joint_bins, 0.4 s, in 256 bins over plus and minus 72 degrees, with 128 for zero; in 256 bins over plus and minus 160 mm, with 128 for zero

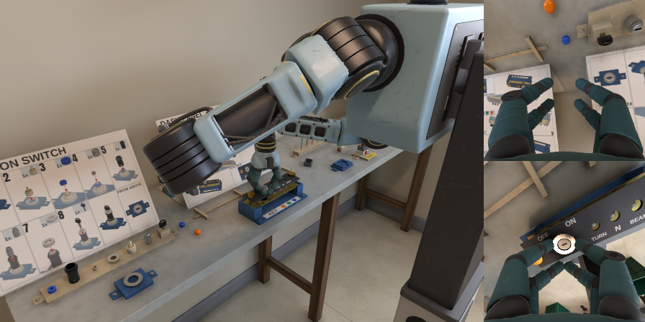R joints 20 -7 -38 77 10 -98 157, 414 9 903, -5 2 -100, -48 -88 0, 26, tips 18 -21 131, 19 21 131, -19 7 127, -19 -8 127. L joints 39 55 -67 98 39 -46 -53, 542 240 951, 52 -15 -84, 26 96 0, 31, tips 18 24 131, 19 -24 131, -19 -24 131, -19 24 131. Torso joints 877. Base. Camera -204 710 1454, 65 -63 -44, -69 -72 1

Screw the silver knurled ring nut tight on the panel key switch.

128 128 128 128 129 128 127 94 128 119 128 128 138 129 128 140 131 128 115 131 128 128 128 128 128 128 128 72 128 128 128 128 128 128 128 128 128 128 128 128 128 128 128 128
